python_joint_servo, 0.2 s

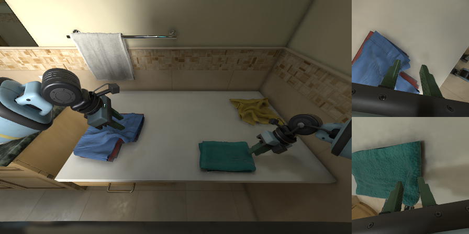R joints 112 73 -108 104 -74 60 -157, 444 -353 840, 0 38 -93, 1 -93 -38, 30. L joints 99 57 -66 119 81 -82 -13, 495 220 984, 28 -26 -92, -92 -34 -18, 39. Torso joints 421. Base. Head 0 46. Camera 187 0 1330, 70 0 -72, 0 -100 0
right.servo_j([1.961, 1.269, -1.880, 1.815, -1.299, 1.048, -2.744])
right.gripper.move(0.030)
left.servo_j([1.721, 0.996, -1.146, 2.072, 1.410, -1.428, -0.220])
left.gripper.move(0.039)
torso.move(0.421)
base.move(0.000, 0.000, 0.000)
head.move(0.001, 0.798)

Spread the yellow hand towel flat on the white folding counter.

right.servo_j([1.971, 1.278, -1.870, 1.820, -1.294, 1.066, -2.743])
